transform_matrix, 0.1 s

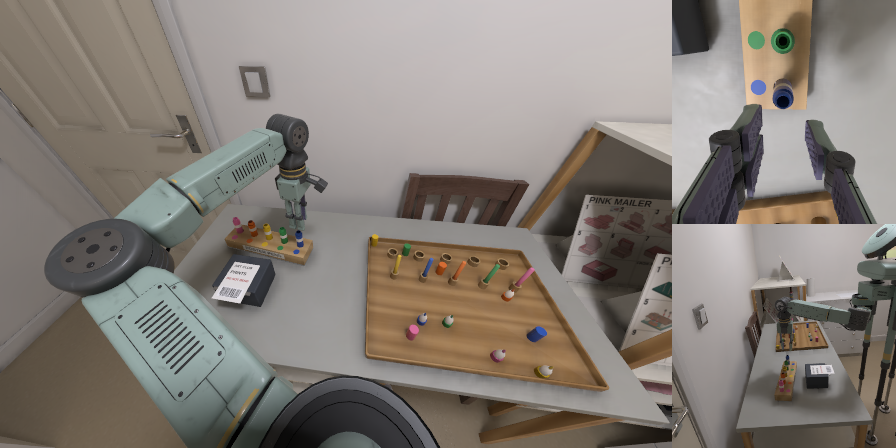R 713 178 156, 0 0 -100, 99 -16 0, 34. Base. Camera 239 11 580, 73 10 -67, 13 -99 0
matrix: 0.156 0.988 0.002 0.713 0.988 -0.156 -0.001 0.178 -0.001 0.003 -1.000 0.156; gripper: 0.034
base: 0.000 0.000 0.000

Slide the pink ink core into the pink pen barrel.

matrix: 0.158 0.987 0.003 0.708 0.987 -0.158 -0.001 0.127 0.000 0.003 -1.000 0.171; gripper: 0.028
